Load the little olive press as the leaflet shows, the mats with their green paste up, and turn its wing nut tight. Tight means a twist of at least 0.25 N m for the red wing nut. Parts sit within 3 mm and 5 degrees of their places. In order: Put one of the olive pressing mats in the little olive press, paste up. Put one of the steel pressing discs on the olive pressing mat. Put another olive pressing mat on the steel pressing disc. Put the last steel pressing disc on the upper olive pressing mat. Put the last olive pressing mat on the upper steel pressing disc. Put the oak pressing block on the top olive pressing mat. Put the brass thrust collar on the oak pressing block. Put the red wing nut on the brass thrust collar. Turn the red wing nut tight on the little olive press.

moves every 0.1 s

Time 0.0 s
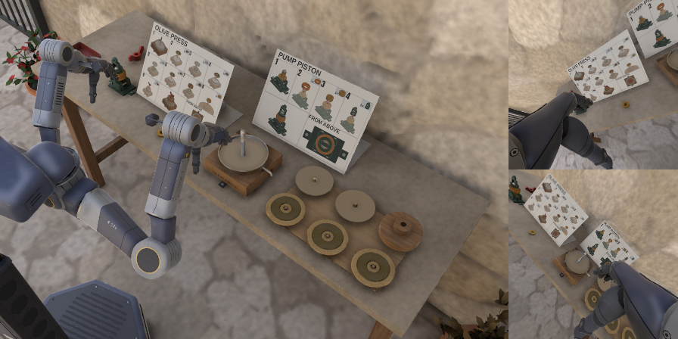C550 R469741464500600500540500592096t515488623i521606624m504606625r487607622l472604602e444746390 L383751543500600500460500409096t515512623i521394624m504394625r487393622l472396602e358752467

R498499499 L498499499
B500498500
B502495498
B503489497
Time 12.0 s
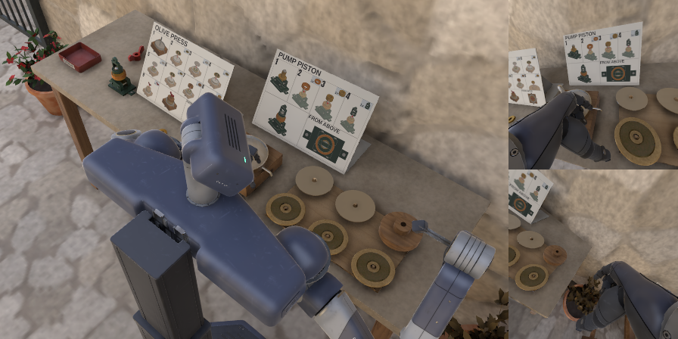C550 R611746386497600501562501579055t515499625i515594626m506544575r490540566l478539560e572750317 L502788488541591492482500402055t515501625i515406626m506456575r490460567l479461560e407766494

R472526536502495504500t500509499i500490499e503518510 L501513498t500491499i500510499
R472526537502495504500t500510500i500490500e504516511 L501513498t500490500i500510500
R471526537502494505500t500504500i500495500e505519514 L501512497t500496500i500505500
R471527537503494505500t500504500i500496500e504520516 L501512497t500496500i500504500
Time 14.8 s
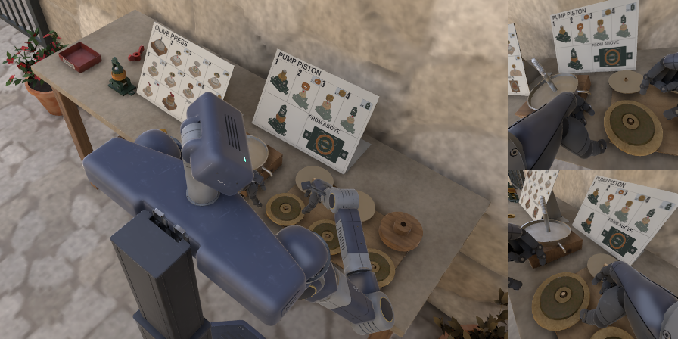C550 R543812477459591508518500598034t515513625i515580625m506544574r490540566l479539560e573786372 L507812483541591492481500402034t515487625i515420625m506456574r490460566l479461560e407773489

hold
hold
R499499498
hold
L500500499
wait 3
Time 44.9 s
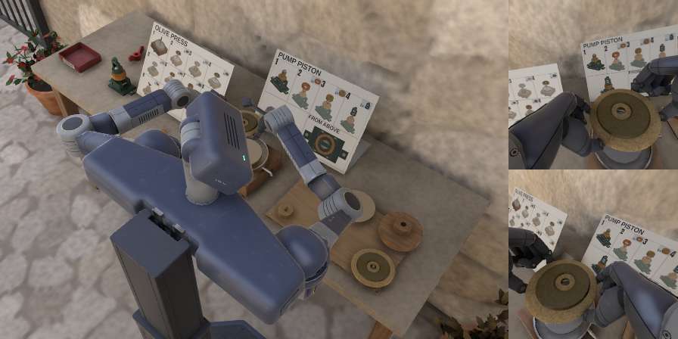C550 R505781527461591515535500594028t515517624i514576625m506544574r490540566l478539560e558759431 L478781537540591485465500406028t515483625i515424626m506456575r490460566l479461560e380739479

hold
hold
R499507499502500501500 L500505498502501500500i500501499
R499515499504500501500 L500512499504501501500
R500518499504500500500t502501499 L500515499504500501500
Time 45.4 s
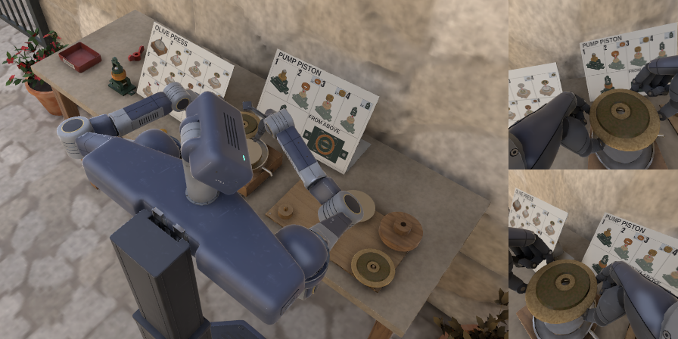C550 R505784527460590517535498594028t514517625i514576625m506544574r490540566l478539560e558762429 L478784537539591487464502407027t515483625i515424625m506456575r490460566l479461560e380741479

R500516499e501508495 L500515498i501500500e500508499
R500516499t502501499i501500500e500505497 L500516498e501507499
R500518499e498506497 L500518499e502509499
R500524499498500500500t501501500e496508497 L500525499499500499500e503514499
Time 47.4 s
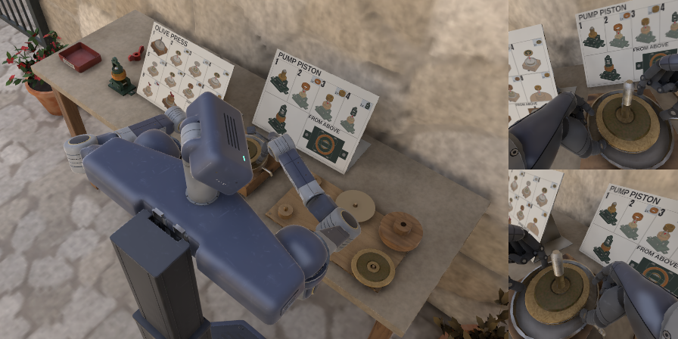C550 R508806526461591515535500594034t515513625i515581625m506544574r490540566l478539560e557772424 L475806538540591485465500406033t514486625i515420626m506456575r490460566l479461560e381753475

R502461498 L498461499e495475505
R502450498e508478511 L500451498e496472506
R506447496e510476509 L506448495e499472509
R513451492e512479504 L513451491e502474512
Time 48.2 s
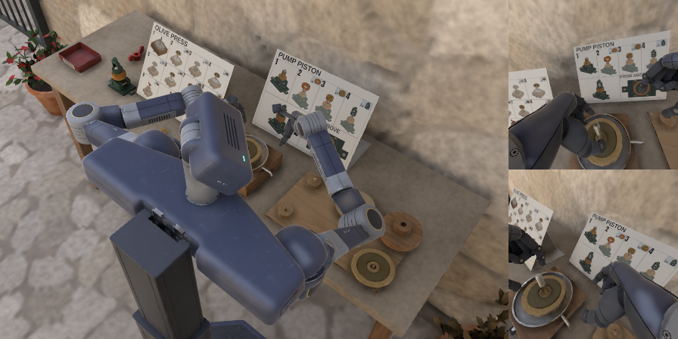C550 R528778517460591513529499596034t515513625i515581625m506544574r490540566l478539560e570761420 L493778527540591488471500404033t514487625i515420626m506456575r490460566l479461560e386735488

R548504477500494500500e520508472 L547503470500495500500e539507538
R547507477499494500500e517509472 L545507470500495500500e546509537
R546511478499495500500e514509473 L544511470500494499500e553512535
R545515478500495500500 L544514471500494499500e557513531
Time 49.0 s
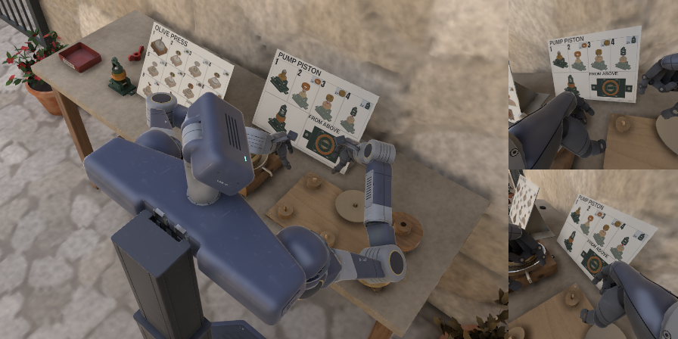C550 R568791499458591506513500599034t515513625i515581625m506544574r490540566l478539560e581770397 L532791503542591494487500401033t514487625i515420626m506456575r490460566l479461560e432747512

R542522479500495500500 L541523472500494500500e564516498
R542522478500495500500 L541522471500495500500e562517491
R541522478500495500500 L541522471500495500500e558517486
R541523479500495500500 L541522472500495500500e556515481
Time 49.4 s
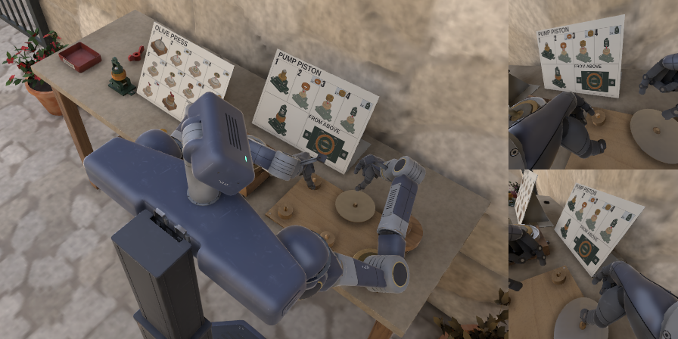C550 R586801490457590503505499600034t515513625i515581625m506544574r490540566l478539560e582772391 L550801491542591498495500400033t514487625i515420626m506456575r490460566l479461560e459754509

R541522480500495499500 L541522472501495500500e553512477
R539521481499495499500 L539521473501495499500e548511474
R531517484500496499500 L530517478500496499500e536509477
R520512489500497499500 L521512485e524505483
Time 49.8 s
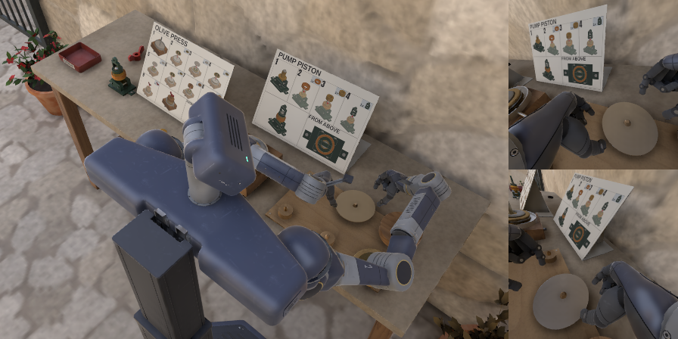C550 R602810482458591500499499600034t515513625i515581625m506544574r490540566l478539560e584769392 L566810481542591501502500400033t514487625i515420626m506456575r490460566l479461560e480758498

R509505494 L510505492500499500500
R501500498500499500500
hold
hold
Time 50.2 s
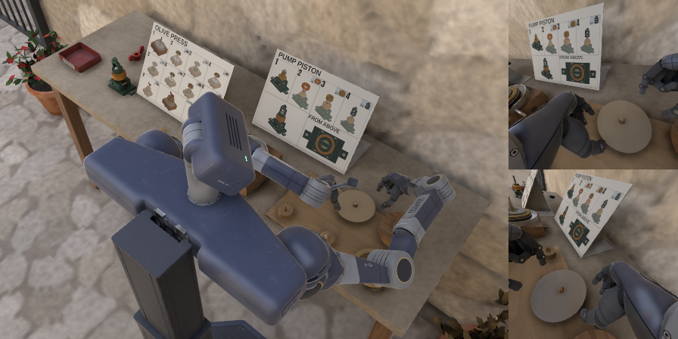C550 R604811482457590499497499600034t515513625i515581625m506544574r490540566l478539560e584768393 L567811480542591501503500400033t514487625i515420626m506456575r490460566l479461560e483759496

hold
hold
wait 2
L498500502
L497500502
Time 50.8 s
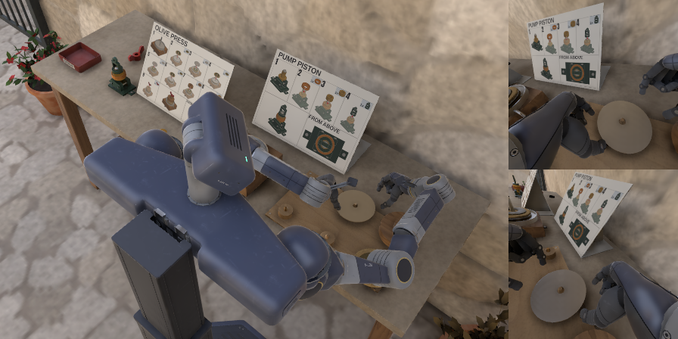C550 R604811482458591499497499600034t515513625i515581625m506544574r490540566l478539560e584768393 L567811480542591501502500400033t514487625i515420626m506456575r490460566l479461560e483759496

hold
hold
hold
R498508501i500499500 L498508501t501499500i500501500
R496517503t500508499i500492499m500500499r500500499l501500499 L497517502500500499500t501492499i501508499m500500499r500500499l500500499
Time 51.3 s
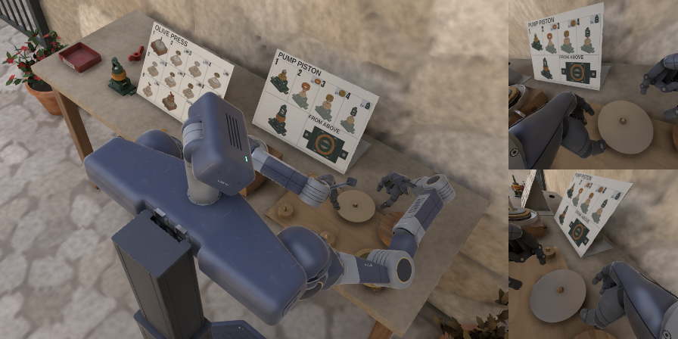C550 R604812482458591499497499600034t515513625i515581625m506544574r490540566l478539560e584768393 L567812481542591501502500400033t515486625i515420626m506456575r490460566l479461560e482760496

R496523502t500503500i500497500m500500501r500500501l501500500 L496523503t500497500i500504500m499500500r499500500l501500500
R497525501499500499500t500508499i500493499m500500499r500500499 L497524502t500493499i500507499m500500499l500500499e497509497
R497523500t500499500i500501500m500500501r500500501 L498522501t500501500i500498500m500500501r500500501l500500501e500507496
R497518500 L499518499i500498500m500500501e501506496
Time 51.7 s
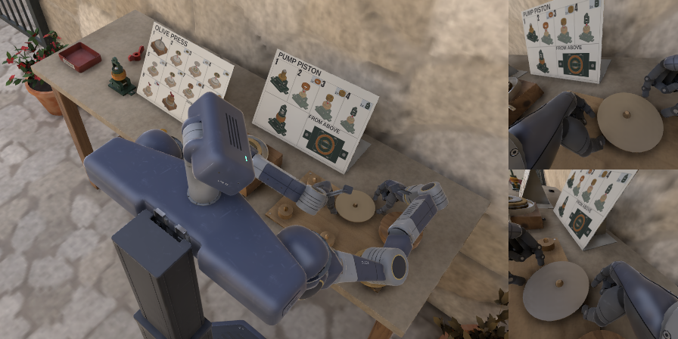C550 R603823483458591498497501600024t515520624i515574625m506544574r490540566l479539560e581770396 L566823482542591501503500400024t515480624i515427625m506457574r490460566l479461559e481764495

R495509500i500502501 L502510499
R492502499 L506502500
R491499499 L507499500m500500499
R491498499 L506498500
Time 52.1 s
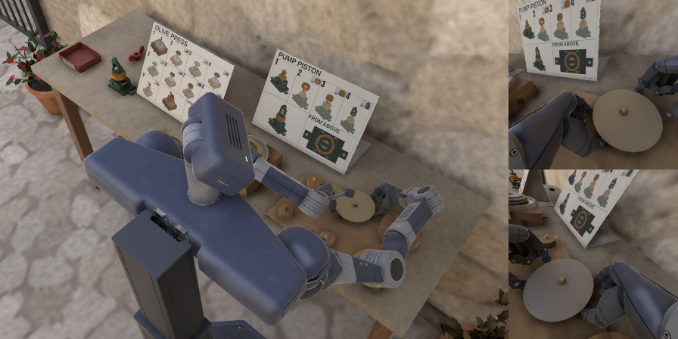C550 R600826483458591499497500600028t515517624i515576626m506544575r490540566l479539560e580772395 L569825482542591501503500400027t515482624i515424625m506456575r490460566l479461560e482765493

R493492500 L503492500
R494485501 L498485502
R487479505500501500500 L489479507500501500500
R477476509500502500500 L479476513500503500500e478490520
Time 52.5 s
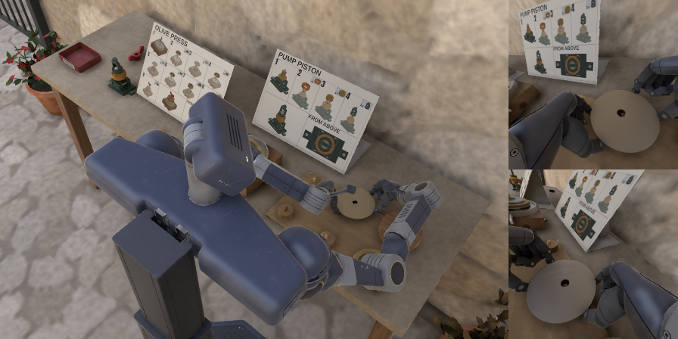C550 R599822483458591499498500600028t514517624i515576626m506544575r490540566l479539560e580773393 L569822482542591501502500400028t514483624i515423625m506457574r490460566l479461560e481763495

R467473513500504500500t502501501e499503494 L469473519500504500500e467487526
R461470517500505500500e499502497 L462470523500504499500t502499500e458485527
R458469519501505501500t503501500e499501502 L459469524500505499500e453484526
R457469519501505501500 L459468524500505500500t503499500e451482522
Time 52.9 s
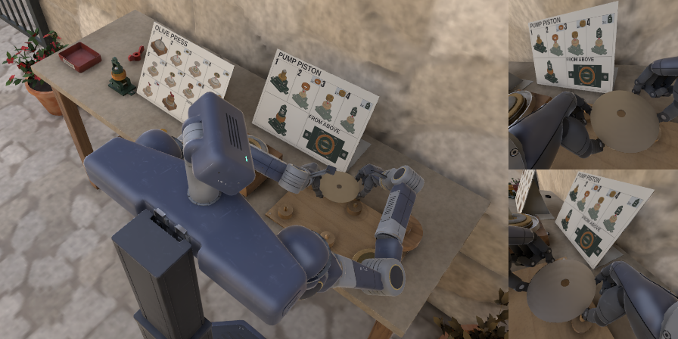C550 R585810490458591501504500600028t514517625i515577626m506544575r490540566l479539560e580775391 L555810491543590499497500400028t514483624i515423625m506457574r490460566l479461560e464757506

R458469518500505500500 L460468524500505501500i500501500e448481518
R459469518500505500500t503501500 L461469524500506500500e446480513
R459469518500505500500t503501500i500499499 L461469524500506500500t503499500e444480508
R458469519500505500500 L460468524500505500500e443478503
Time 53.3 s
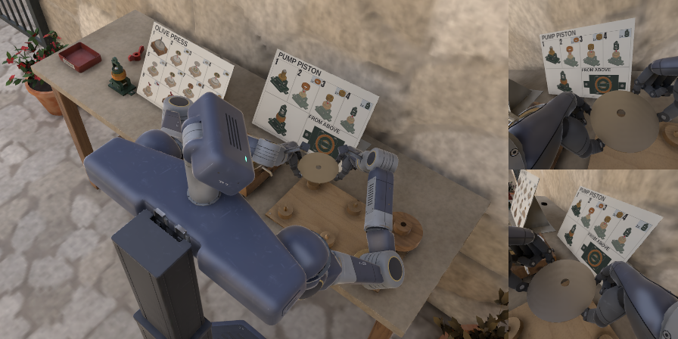C550 R568797498458591505512500599028t514517624i515577626m506544575r490540566l479539560e580772396 L538797501542591495488500401028t514483624i515423625m506457574r490460566l479461560e440749512

R458468519500505500500t503501500 L460468523500505500500e444477497
R458469519501505500500 L460470523500505500500t503499500e442476492
R457473519501505500500 L459473524500505500500t504499500
R455478519500505500500i501499501 L457477525500506500500
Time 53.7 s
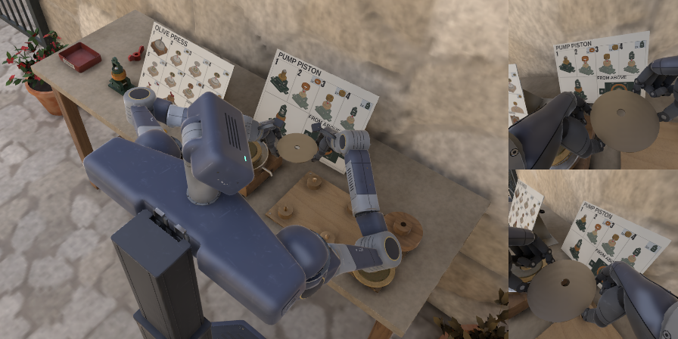C550 R548784508459591508520500598028t515517624i515576625m506544575r490540566l479539560e578767406 L519784513541591492481500402028t515483624i515423625m506457574r490460566l479461560e415739508

R453483520500505500500t503501500 L455482525500506500500i500502500e442485471
R451489521501505500500t503501500 L453488525500506500500t503498501e446485466
R450495522501505500500 L453495526500505500500i501502500e453490464
R451500521500505500500 L454500526500505500500e461497464
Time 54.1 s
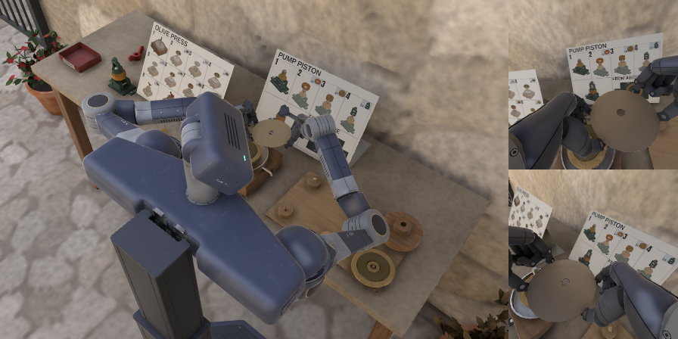C550 R530779516459591511526500596028t515517624i515577626m506544575r490540566l479539560e571762419 L501779524540591489473500404028t515483625i514424625m506457574r490460566l479461560e392734494

R452503520500505500500 L455503525500505500500e468497466
R455504519501505500500 L458504522500505499500
R465503515501504500500t502501500 L468503517500504499500t502498499
R476501510i500498500 L479501511
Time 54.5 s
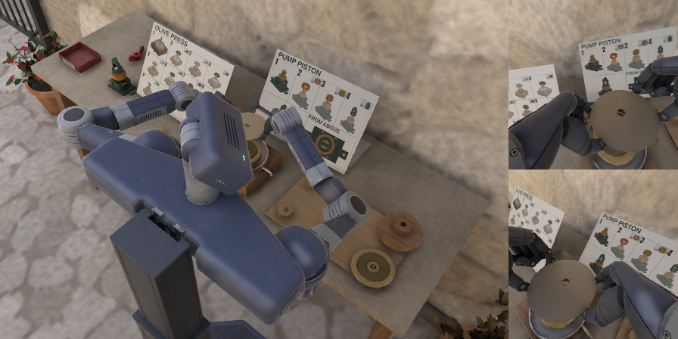C550 R508781525460591514534501594028t516517624i515577626m506544575r490540566l479539560e560760429 L480781535540590486466500406028t515483625i515424625m506457574r490460566l479461560e381734481

R488500504501501500500 L491499504500501500500t502498499
Ri501497499
L502499497t502498500
hold
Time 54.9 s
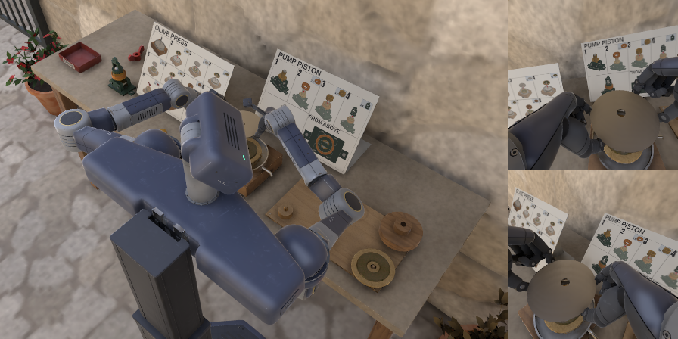C550 R505781527460591515535500594028t516517624i515576625m506544575r490540566l479539560e558759431 L478781537540590485465500406028t515483624i515424625m506457574r490460566l479461560e380735479

L501499497i500502500
Rt501501500
hold
Ri500499501
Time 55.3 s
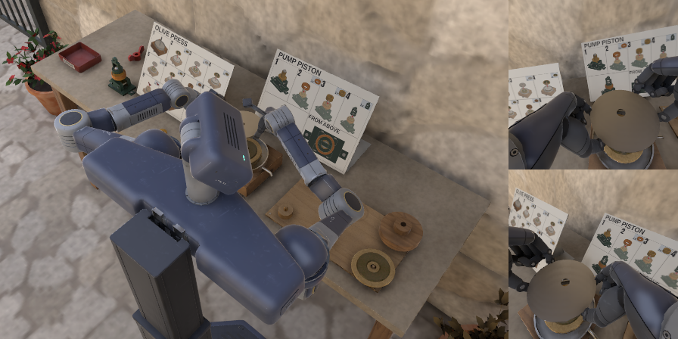C550 R505781527460591515535500594027t515517624i515576625m506544575r490540566l479539560e558759431 L478781537540590485465500406028t515483624i515424625m506457574r490460566l479461560e380735479

R501500499 L502500497
R501507498 L502506496
R501514497 L503513495e502506502
R501516497 L503516495e502506502
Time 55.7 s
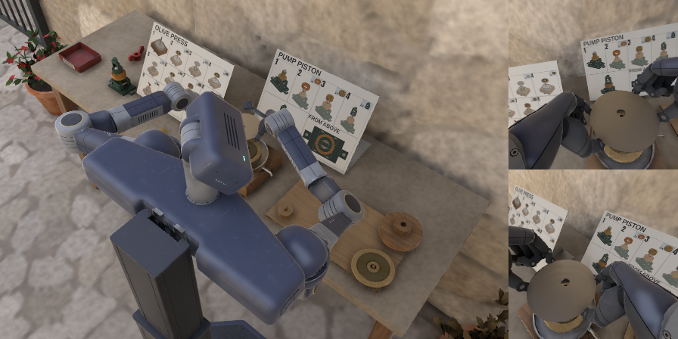C550 R505783526460591515535500594028t515517624i515577626m506544575r490540566l479539560e558761430 L478783537540590485465500406028t515483624i515424625m506457574r490460566l479461560e380736479

R501516498 L502517496
R500522499e499506497 L501522497
R500527500i501498499 L501527498
R500530500t501502500 L501529498
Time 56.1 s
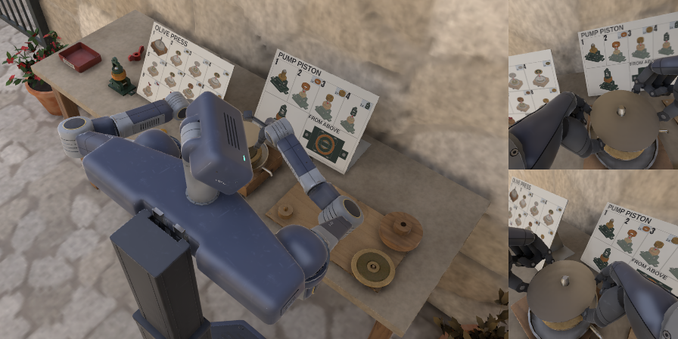C550 R506794526460591515535500594028t515517624i515576626m506544575r490540566l479539560e558765428 L478794537540590485465500406028t515483624i515424625m506457574r490460566l479461560e380741479

R500530499 L501529498
R500524499 L501523498
R500516500t501497500i500503500 L501516499t502502501i501497500e503507502
R502509499t501496500 L499509499
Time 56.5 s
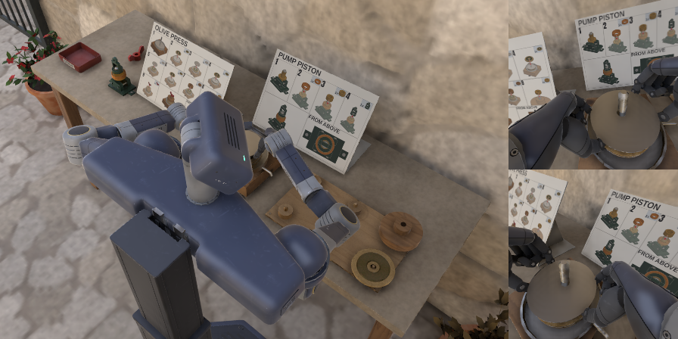C550 R505804526460591515535500594028t515517624i515577625m506544575r490540566l479539560e556769426 L478804537540590485465500406029t515484625i515423626m506457574r490460566l479461560e381747478

R505505498t502496500i501504500 L496504500t502502500i501496499
R507503497 L494503501t502502500
R507503496i501501501 L494503500i500498500
R504502497i500500501 L497502499i499500501
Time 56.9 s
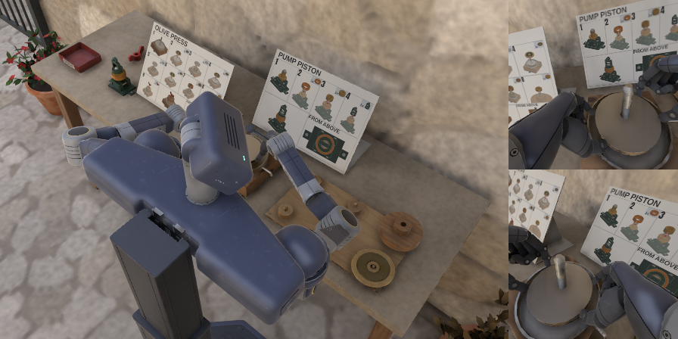C550 R507806526460591515535500594034t516513624i516581625m506544575r490540566l479539560e557771424 L476806538540590485465500406034t517487625i516419625m506457574r490460566l479461560e381748477

Rt499500500i499500500 Lt499500500
Ri499499500 Lt498500499
Rt499501500
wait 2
R501499498
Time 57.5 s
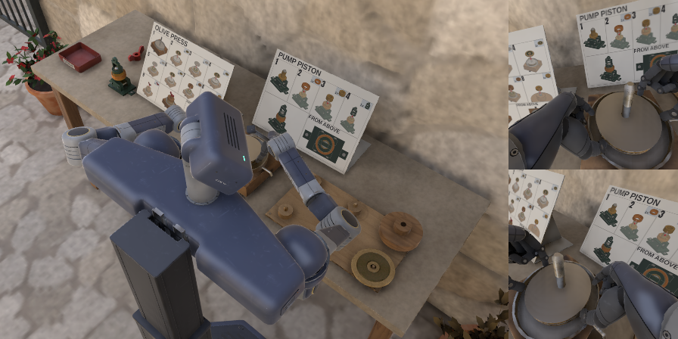C550 R508807526460591515535500594033t515513624i515580626m506544575r490540566l479539560e557771424 L476807538540590485465500406034t515487624i515420626m506457574r490460566l479461560e381748477

R502499497 L501499497
hold
hold
R500500498
hold
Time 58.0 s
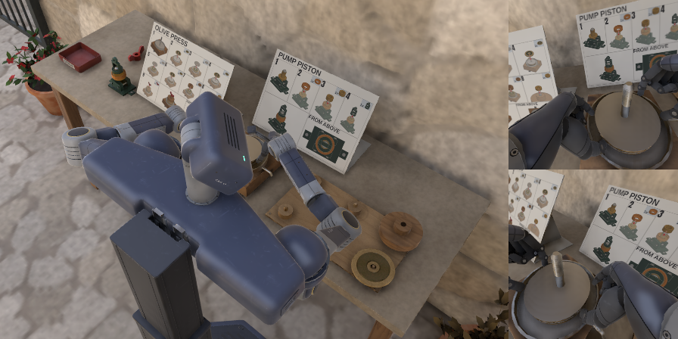C550 R508807525460591515535500594033t515513624i515580626m506544575r490540566l479539560e557771424 L476807537540590485465500406034t515487624i515420626m506457574r490460566l479461560e381748477

R501495498 L500495499
R502484498 L498484499
R503471497e507487506 L497471499
R502457497e508480509 L498458499
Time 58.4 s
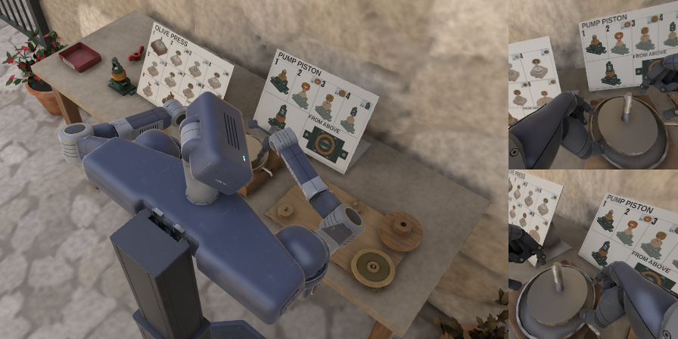C550 R509798525461591515535500594033t515513624i515580626m506544575r490540566l479539560e559769424 L475798538540590485465500406034t515487624i515420626m506457574r490460566l479461560e380744477

R503450495e508478509 L503450496
R508450488500501500500 L509450489500501500500
R516460478499502500500 L517459480500502500500e502475507
R524475466499503500500 L527475470500504500500e507482512
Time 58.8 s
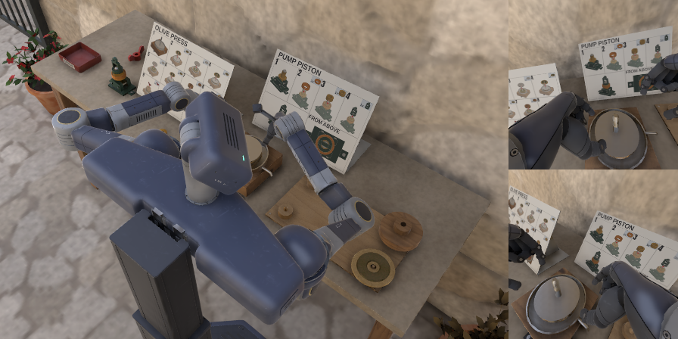C550 R514779519461591515537500593033t515513624i515580626m506544575r490540566l479539560e565762425 L480779532540591485464500407034t515487624i515420626m506457574r490460566l479461560e379732478

R530489457500504500500 L533489463500505500500e510490516
R533498454500505500500 L535497461500505500500
R533503455500505500500e521517461 L535501461500505500500
R532505456499504500500e518516458 L536504462500505500500
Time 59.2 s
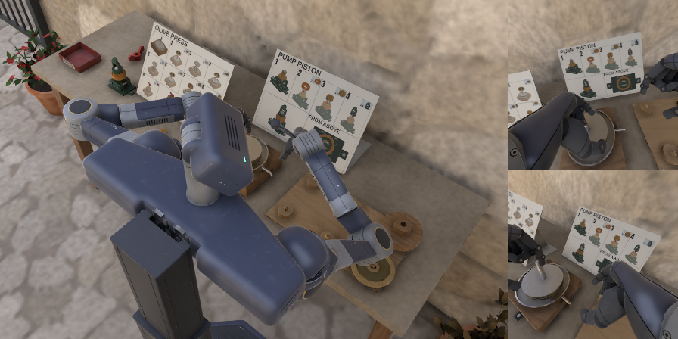C550 R527778502462591519543499590033t515513624i515580626m506544575r490540566l479539560e575768410 L493778517538591482457500410034t515487624i515420626m506457574r490460566l479461560e385730486

R533508456499504500500e513518455 L536507462500505500500
R534511456499504500500e508521453 L536509463500505500500
R534512457500505500500e504521451 L537511463500505500500
R533514458500505500500 L537513464500504500500
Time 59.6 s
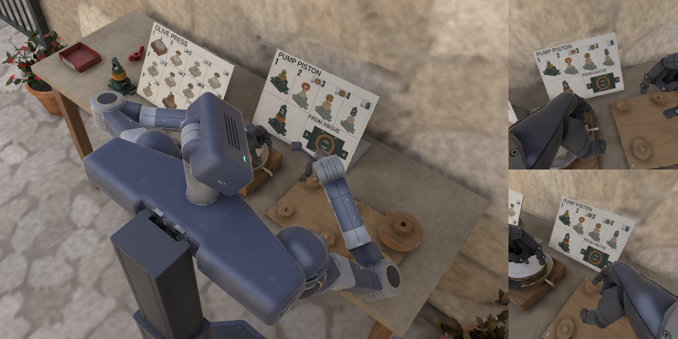C550 R543783482464591522550499586033t515513624i515580626m506544575r490540566l479539560e579777390 L511783500536591479450500413034t515487624i515420626m506457574r490460566l479461560e399735500

R533515459499504500500 L537514464500504500500
R533516459499504500500 L537514465500505500500e553522522
R534516459499504500500 L537515465500505500500e555518518
R533515459499504500500e479515452 L536515465500505500500e555517513
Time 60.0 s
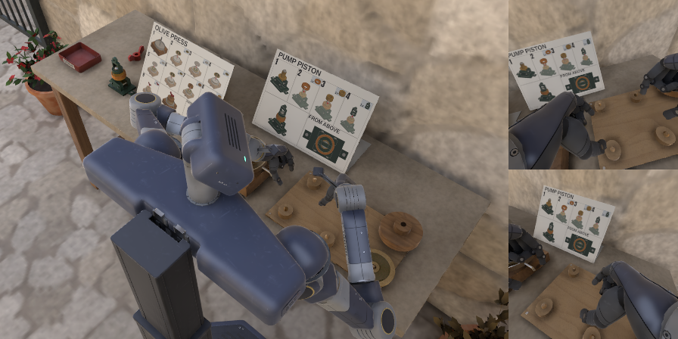C550 R558790465465591523556500583033t515513624i515580626m506544575r490540566l479539560e573786367 L528790485535591476444500417034t515487624i515420626m506457574r490460566l479461560e421745510

R533515460500505500500e475513456 L536515465500504499500e556518507
R532515460500505500500 L536515465500504499500e556517502
R533515460499504500500 L537514465500505500500e555516498
R533515460499504500500 L537514466500505500500e553514493
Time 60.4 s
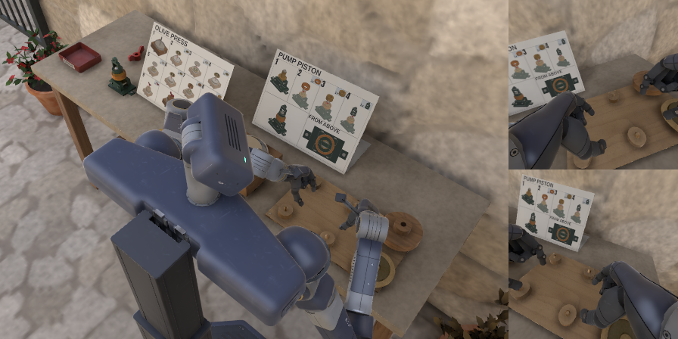C550 R573796448467591526561500579033t515513624i515580626m506544575r490540566l479539560e560791349 L544796470533591474438499421034t515487624i515420626m506457574r490460566l479461560e446752511

R533516460499505500500 L536515466500504499500e551512489
R533515460499505500500 L536515465501504499500e549511486
R532515460500504500500 L536515465500505500500e546510483
R532515460500504500500 L536514466500505500500e543508480
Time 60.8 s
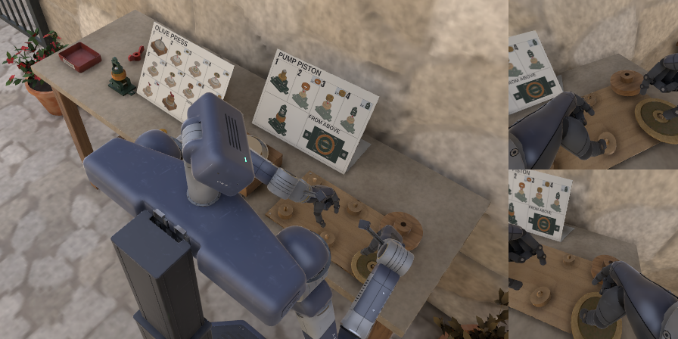C550 R586802433468591528566500575033t515513624i515580626m506544575r490540566l479539560e548793340 L558802456531591472434500425034t515487624i515420626m506457574r490460566l479461560e467757505

R532515461499505500500 L536514466500505499500e541507477
R532515461499505500500 L536514466500504499500e539506475
R529513464500504500500 L533513469500504499500e534505476
R522510472500503499500e494504502 L525510476500503499500e525503480
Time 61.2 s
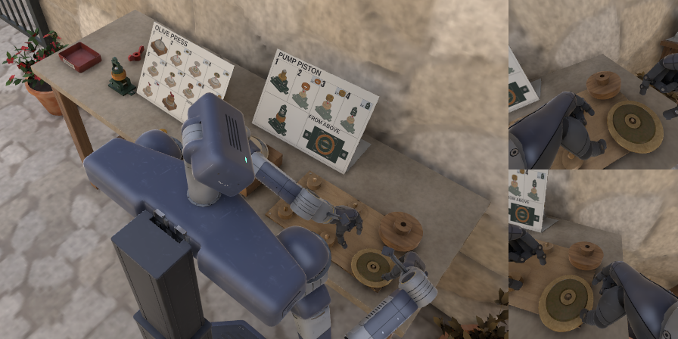C550 R601810414470590530571500570033t515513624i515580626m506544575r490540566l479539560e543792335 L576810440529591470428500430034t515487624i515420626m506457574r490460566l479461560e485759495

R513506482499502499500e495507509 L515506485500502500500
R504502493 L506501494
R500500499
hold
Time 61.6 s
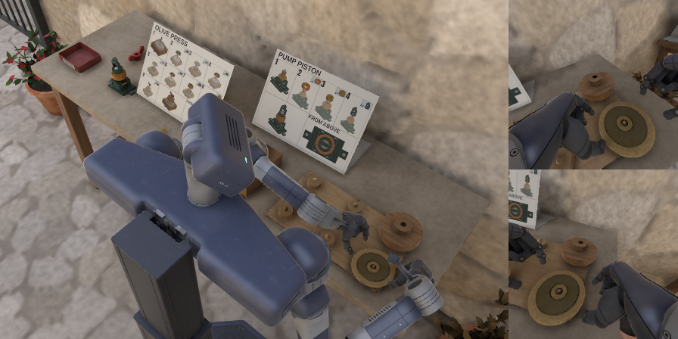C550 R604811412471591530572500569033t515513624i515580626m506544575r490540566l479539560e541794337 L578811438528591469428500431034t515487624i515420626m506457574r490460566l479461560e489759491

L499499500500500499500
hold
hold
hold
hold
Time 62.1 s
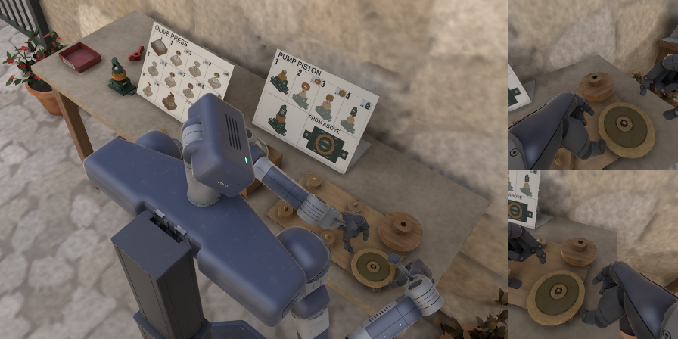C550 R604811411471591530572500569033t515513624i515580626m506544575r490540566l479539560e541794337 L579811438529591470427500431034t515487624i515420626m506457574r490460566l479461560e489759491

R497499501 L497500502
R496499502 L497500502
hold
hold
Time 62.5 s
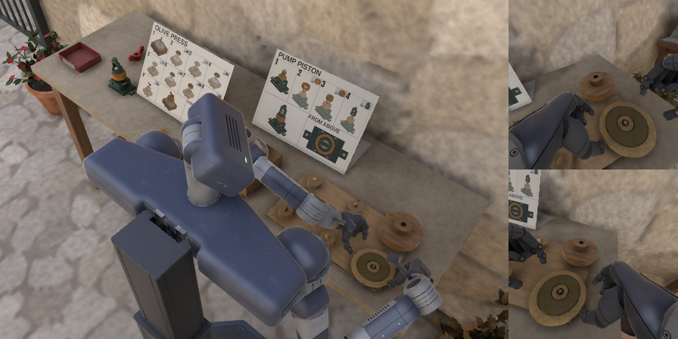C550 R603811412471591530572500569033t515513624i515580626m506544575r490540566l479539560e541794337 L578811438529591469427500431034t515487624i515420626m506457574r490460566l479461560e488760491

hold
R498508499i500499500e492507510 L498508500t500499501i500501500
R497517499501501500500t500508499i501492499m500500499r500500499l500500499e484513520 L496517500t500492500i501508499m500500499r500500499l500500499
R496523499t500503500i500496500l499500500e481514524 L496523500t500497500i500504500m500500501r500500499
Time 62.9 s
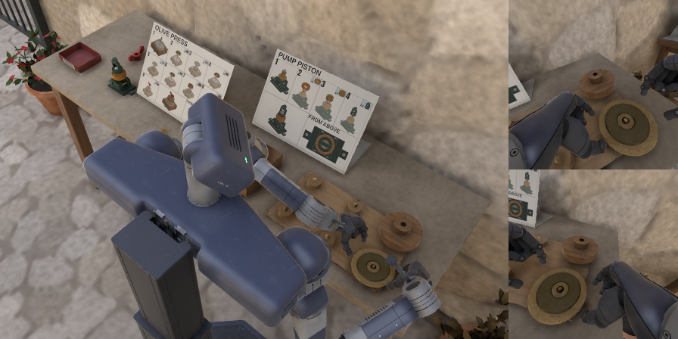C550 R603815412471591531573500569030t515515624i515577626m506544575r490540566l479539560e537797341 L578815438529591470427500431030t515485625i515422625m506457574r490460566l479461560e488761491

R497524499t500508499i500493499l500500499e483512524 L497525499t500492499i500508499m500500499
R498522500t500499500i500502500l500500501e486510523 L498522499t500501500i500499500m500500501r500500501
R498518500i500502500l501500500e490507520 L499518499t500501500i500498500r500500501
R496510503e492505516 L501510497
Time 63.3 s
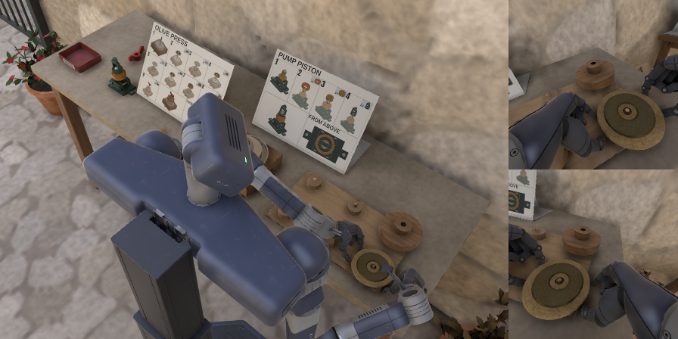C550 R602824412471590531573500569026t515518624i515575625m506544574r490540566l479539560e530802351 L577824438529591469428500431026t515482624i515425625m506457574r490460566l478461559e487766489

R494503505e494504513 L503503495
R493499506e495503511 L505499494
R493497505e496502510 L504497494
R495492503e500501507 L501491497
